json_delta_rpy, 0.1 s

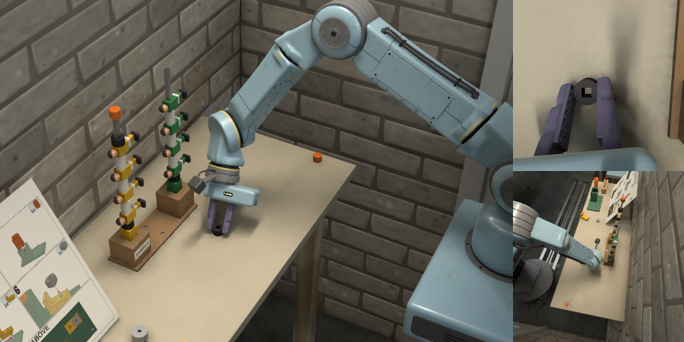R 614 126 18, -8 53 -85, 99 16 1, 22. Camera -48 1194 1150, 37 -69 -62, -88 -47 1

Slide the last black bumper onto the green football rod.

{"arm": {"position": {"x": -0.1, "y": -0.1, "z": 9.3}, "grip": 0.20}}
